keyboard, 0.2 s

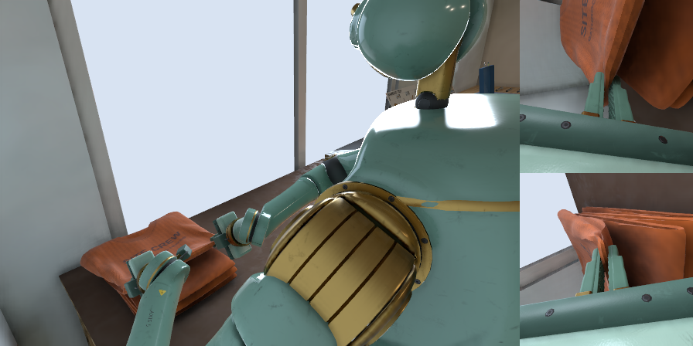R -148 520 752, -57 57 59, 40 82 -41, 7. L -313 517 593, -57 57 59, 39 82 -41, 8. Base. Camera 632, -2 39 92, 100 5 0

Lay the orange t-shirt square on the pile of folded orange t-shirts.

R> d6 f9 s5 x3 L> d6 f9 s5 x2
